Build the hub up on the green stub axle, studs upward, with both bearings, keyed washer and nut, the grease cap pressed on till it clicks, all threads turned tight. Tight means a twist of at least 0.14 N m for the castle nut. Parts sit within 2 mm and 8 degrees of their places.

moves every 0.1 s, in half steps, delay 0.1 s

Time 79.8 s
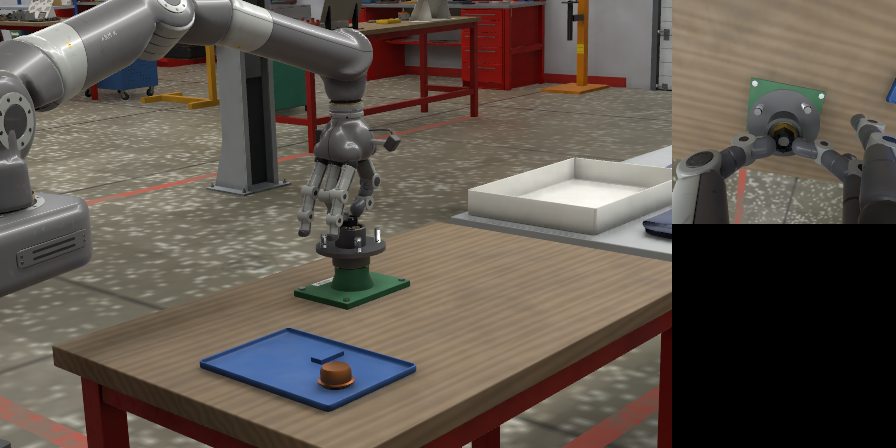C514 R502617725500600501442501419019t500478659i530595676m500520661r470595676e432524660

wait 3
Rt500510495m500485493
Rt500502499m500497499
Rt500499500m500501500
R502502499500490500500t500497500m500503500
R502502499500454500500t500496500m500504500
R500500500500416500500t500496500
R498500501500400500500i500502499m500502500r500502499
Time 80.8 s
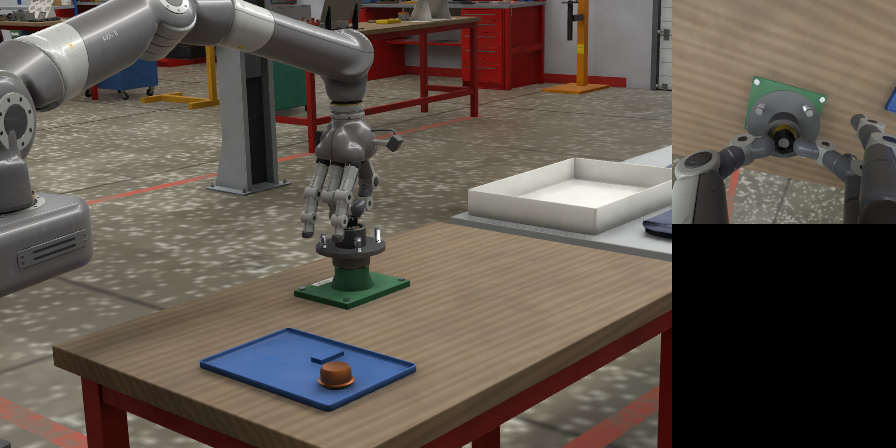C514 R502618725500600500455500411023t500476659i530595676m500522661r470595676e433524659

R500498500500396500500i500515492r500514493
R501498502500396500500i500518490r500516492
R501500502500398500500i500515491r500514492
R500500500500398500500t500501500i500512491m500499500r500513491
R498500501500398500500i500510492r500512491
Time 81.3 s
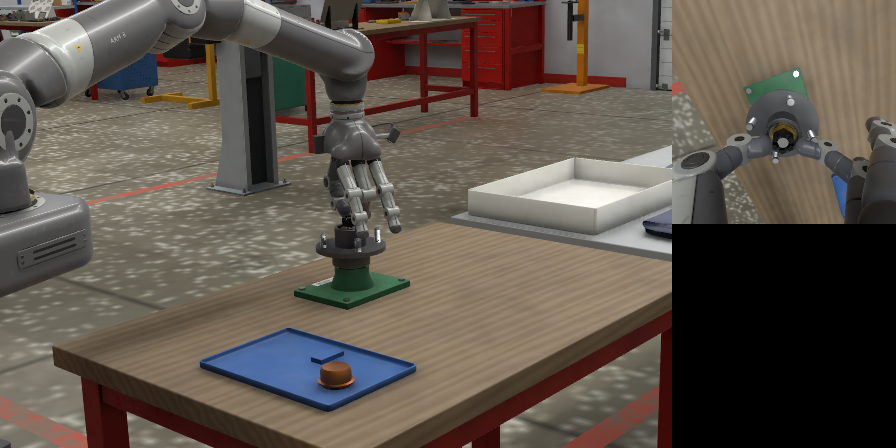C514 R502618725500600500551500414027t500473658i530612667m500524661r470610668e436522656

R500498500500398500500i500509493m500499499r500510492
R500498500500398500500r500506495
R500500500500398500500r500504497
R500500500500398500500i500501499
R498500501500398500500r500501499
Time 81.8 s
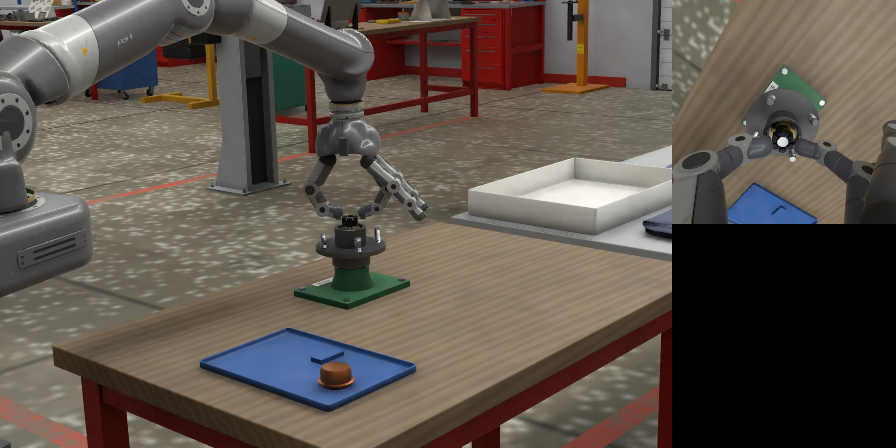C514 R502618725501600500600499497025t500474658i530624658m500523660r470623658e440520654

R500500500498398501500
R500500500498398501500
R500500500500398500500
R498500501500398500500
R498500501500400500500
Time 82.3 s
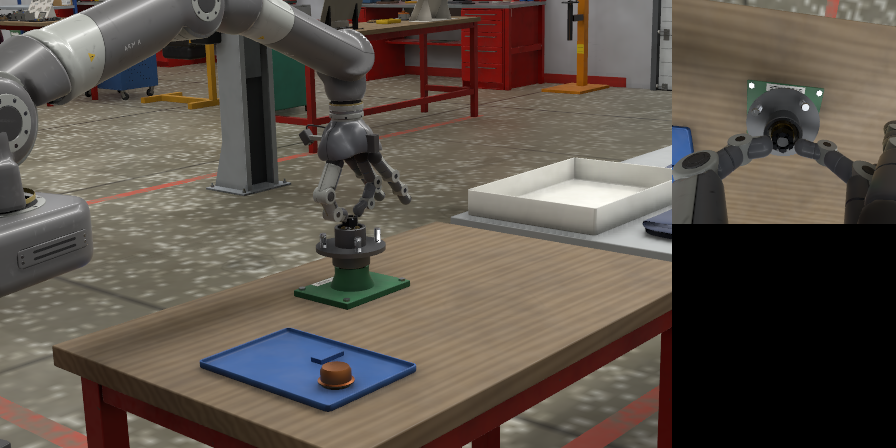C514 R502618726501600500555499583025t500474658i530624657m500523660r470624657e444519651

R498500501500402500500
R500500500498402501500
R500500500498402501500t500500499
R498500501500402500500
R499500498500404500500
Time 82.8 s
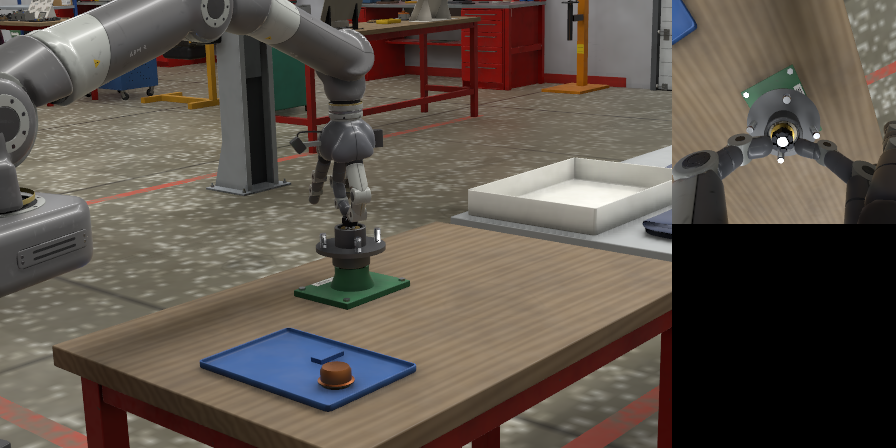C514 R502618726500600500462500592025t500474658i530624657m500523660r470624657e447520648

R498500499500404500500
R498500499500404500500
R499500498500404500500
R499500498500430500500
R500500500500470500500
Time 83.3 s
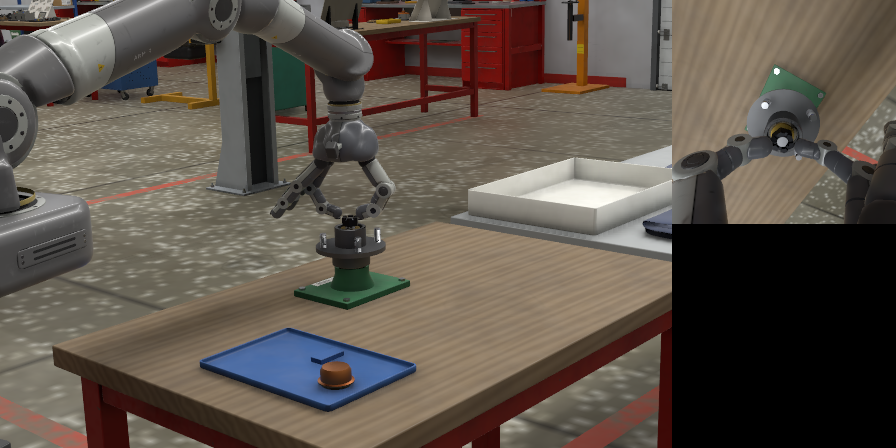C514 R501618725500600501402500522026t500474658i530624657m500523660r470624657e451519645

hold
hold
Rt500501500
Rt500505500m500495500
hold
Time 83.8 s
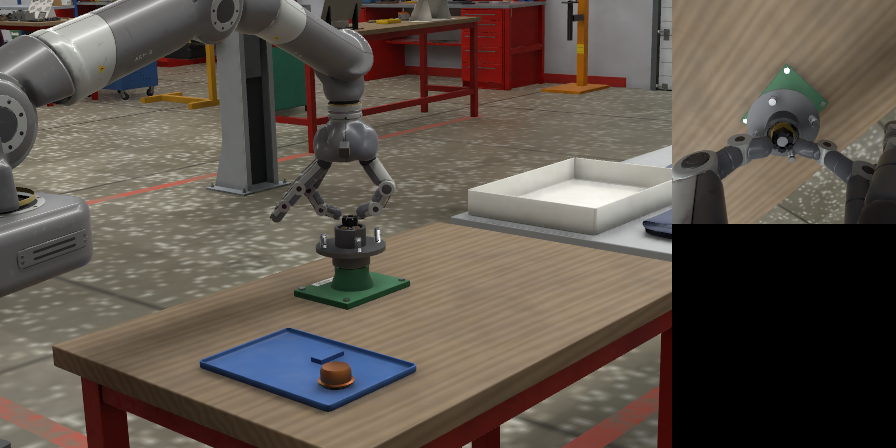C514 R501618725500600501400500509025t500474658i530624657m500523660r470624657e451519645

Rt500504500m500495500
Rt500499500m500499500
Rt500504497i500498502m500492496r500497503
R500502500498506501500t500509495i500493506m500484492r500494505
R500500500500542500500t500514492i500493506m500479487r500493506
R500500500500580500500i500492506m500479488r500492506
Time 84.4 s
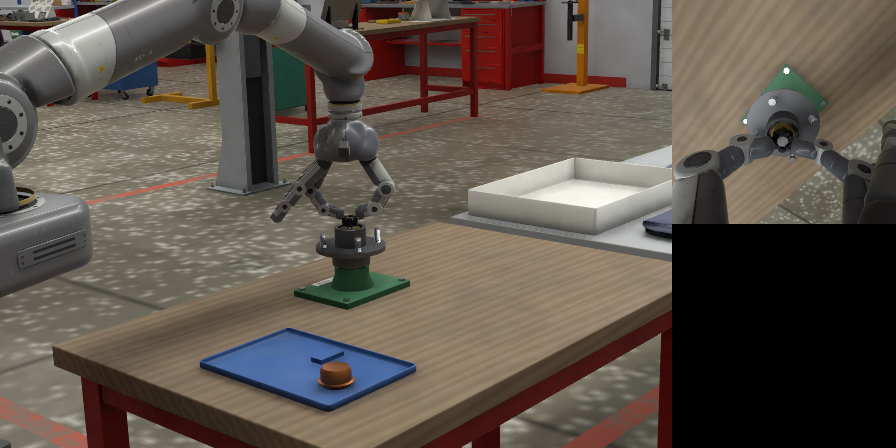C514 R501618725500600500401500511019t500476658i530622659m500519660r470622659e451520646

R501500502500596500500t500515492i500492506m500478487r500492506
R501500502500598500500i500492506r500492506
R501500502500598500500i500492505r500492505
R502500501500598500500i500492505r500492505
R502500501502598499500i500492505r500492505
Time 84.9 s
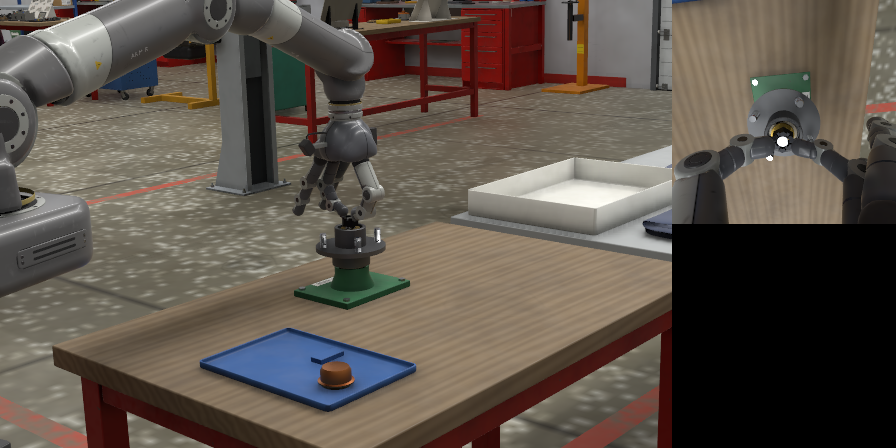C514 R502618726500600500446500584019t500477658i530610669m500519660r470610668e448520648

R502500501502600499500i500492505r500492505
R502500499500602500500i500493503r500492504
R502500499500602500500
R502500499502602499500i500497501r500496502
R504500499502602499500i500497501r500497501
